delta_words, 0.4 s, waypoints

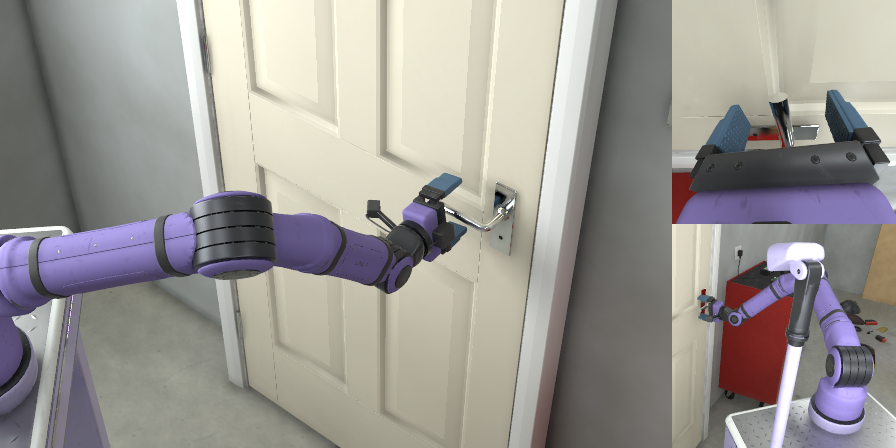R 167 1286 1458, 65 0 76, -12 -99 10, 94. Camera 2306, -2 67 74, 100 3 0

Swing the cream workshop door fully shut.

R left 17 near 19
